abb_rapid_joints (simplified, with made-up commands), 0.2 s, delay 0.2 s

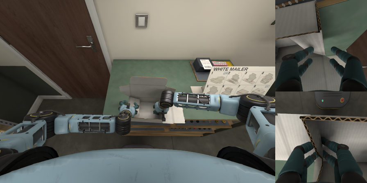R joints 55 43 -98 106 50 -67 -15, 376 -147 869, 9 0 -100, 2 100 0, 0, tips 18 -6 130, 19 6 130, -19 4 130, -19 -8 131. L joints 36 33 -93 120 -11 -85 -9, 387 53 943, 71 -4 -70, 18 98 12, 42, tips 18 32 131, 19 -26 129, -19 -32 131, -19 32 131. Torso joints 854. Base. Head 0 58. Camera 120 0 1539, 53 0 -85, 0 -100 0
T_ROB_R: MoveAbsJ [55.3,43.3,-97.9,106.4,49.6,-67.3,-15.5], v10, fine, tool0;
T_ROB_R: g_MoveTo 0.0;
T_ROB_R: Set_thumb [18.0,-6.4,129.8];
T_ROB_R: Set_index [18.6,5.8,130.3];
T_ROB_R: Set_middle [-18.6,4.4,129.9];
T_ROB_R: Set_ring [-18.6,-8.4,130.5];
T_ROB_L: MoveAbsJ [36.4,33.5,-93.0,120.0,-10.6,-84.6,-9.5], v10, fine, tool0;
T_ROB_L: g_MoveTo 42.0;
T_ROB_L: Set_thumb [18.5,32.4,131.0];
T_ROB_L: Set_index [18.6,-25.8,129.1];
T_ROB_L: Set_middle [-18.6,-31.9,131.4];
T_ROB_L: Set_ring [-18.6,32.0,131.2];
Set_torso [853.6];
Set_base [0.0,0.0,0.0];
Set_head [0.1,58.1];

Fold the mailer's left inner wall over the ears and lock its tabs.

T_ROB_R: MoveAbsJ [54.8,42.8,-98.2,105.1,49.3,-66.4,-15.8], v30, fine, tool0;
T_ROB_R: Set_thumb [19.0,18.5,113.1];
T_ROB_R: Set_index [18.6,-31.8,99.5];
T_ROB_R: Set_middle [-18.6,-31.4,100.1];
T_ROB_R: Set_ring [-18.6,29.3,100.8];
T_ROB_L: MoveAbsJ [38.1,30.0,-81.6,115.7,16.8,-87.0,-16.0], v300, fine, tool0;
T_ROB_L: g_MoveTo 53.4;
T_ROB_L: Set_thumb [18.5,33.1,131.0];
T_ROB_L: Set_index [18.6,-36.4,130.3];
T_ROB_L: Set_middle [-18.6,-33.2,131.4];
T_ROB_L: Set_ring [-18.6,33.3,131.2];
Set_base [-0.2,0.0,0.0];
Set_head [0.1,58.0];
